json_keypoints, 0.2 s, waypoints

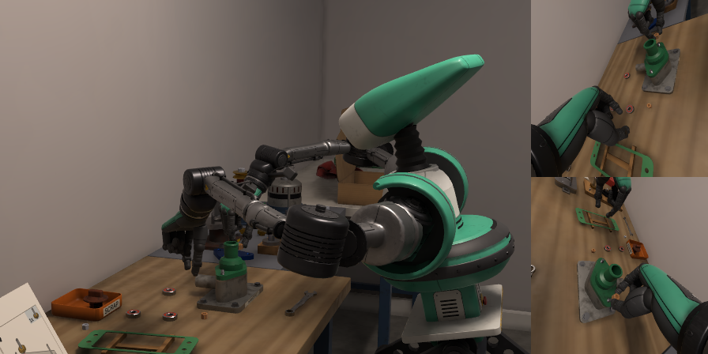R 486 -50 119, -2 1 -100, 59 80 0, 2, tips 16 35 124, 16 58 125, 7 45 63, -10 43 56, -22 41 51. L 493 215 137, 1 0 -100, -71 70 0, 15, tips 15 -26 124, 15 -68 126, 6 -44 74, -10 -40 66, -21 -39 59. Base. Camera -103 1554 575, 31 -94 -17, -95 -31 1
{"right": {"points": [488.2, -51.6, 239.4, 479.5, -58.7, 119.4, 492.5, -41.2, 119.4], "thumb": [15.8, 34.6, 124.3], "index": [16.2, 58.1, 125.4], "middle": [6.5, 44.8, 63.0], "ring": [-9.8, 42.5, 56.4], "little": [-21.6, 41.3, 51.3]}, "left": {"points": [491.8, 215.0, 256.9, 480.4, 227.5, 136.8, 505.2, 203.1, 136.9], "thumb": [15.1, -26.0, 124.1], "index": [15.4, -67.9, 125.6], "middle": [6.2, -43.6, 74.0], "ring": [-10.2, -40.4, 65.8], "little": [-21.2, -38.8, 59.4]}, "base": [0.0, 0.0, 0.000]}

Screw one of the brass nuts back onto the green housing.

{"right": {"points": [489.7, -53.4, 232.6, 481.6, -59.6, 112.6, 493.5, -43.5, 112.7], "thumb": [15.7, 42.6, 122.6], "index": [17.1, 51.0, 123.2], "middle": [6.6, 44.8, 64.0], "ring": [-9.7, 41.5, 57.2], "little": [-21.3, 41.4, 51.3]}, "left": {"points": [491.8, 215.1, 256.9, 480.8, 227.2, 136.8, 504.8, 203.6, 137.0], "thumb": [15.5, -26.4, 123.9], "index": [15.3, -66.7, 125.0], "middle": [6.0, -43.1, 74.2], "ring": [-10.4, -40.5, 65.8], "little": [-20.9, -39.0, 59.9]}, "base": [-0.3, 0.3, 0.001]}
